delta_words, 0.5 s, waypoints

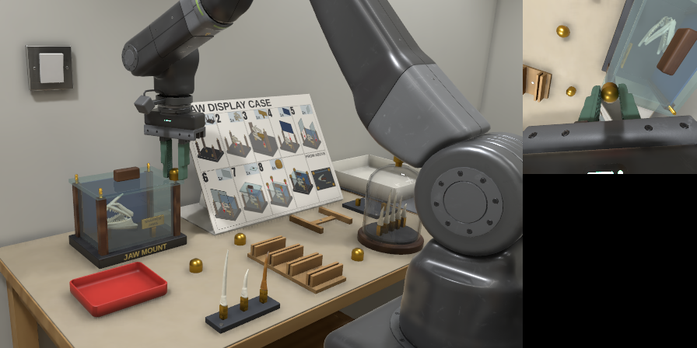R -159 283 984, 1 100 0, -92 1 39, 24. Base. Camera 436, 1 27 96, 100 -4 0

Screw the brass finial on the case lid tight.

R left 1 down 1 away 1 cw 60 close 10 B500500500
